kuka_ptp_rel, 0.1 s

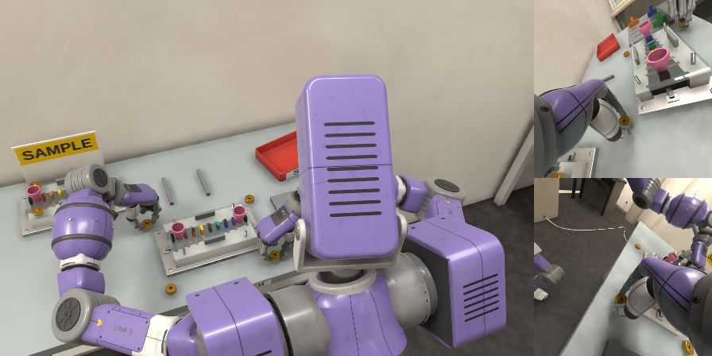R joints 95 42 -65 125 82 -69 -15, 393 -14 22, 0 0 -100, 0 100 0, 12, tips 15 26 125, 16 63 126, 6 45 65, -10 42 57. L joints 90 44 -37 76 88 -85 -52, 593 245 23, 0 0 -100, -34 94 0, 11, tips 15 -28 124, 15 -64 126, 6 -45 62, -10 -43 56. Torso joints 280. Camera -231 289 953, 65 -29 -70, -37 -93 4

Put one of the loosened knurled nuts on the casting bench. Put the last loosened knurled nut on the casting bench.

R: GRIP(0.0)
L: PTP_REL {A1 -0.10, A2 0.02, A3 0.00, A4 0.10, A5 -0.02, A6 0.07, A7 0.03}
L: GRIP(0.0)
